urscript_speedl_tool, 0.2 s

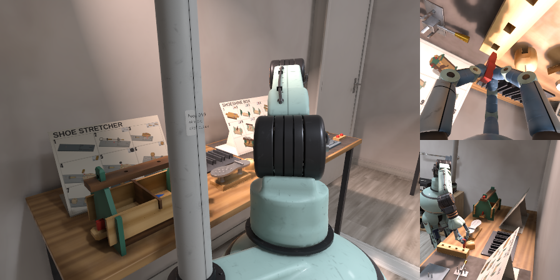R 249 403 1219, -29 90 33, -75 0 -66, 7, tips 0 -15 146, 6 7 143, -5 8 143. Base. Camera 510, 0 30 95, 100 1 0

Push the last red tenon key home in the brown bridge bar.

speedl(in_tool([-0.037, 0.057, -0.033, 0.03, 0.03, -0.06]), a=5)
rq_move(255)
set_thumb([0.000, 0.000, 0.000])
set_index([0.000, 0.000, 0.000])
set_middle([0.000, 0.000, 0.000])
set_base([0.000, 0.000, 0.00])
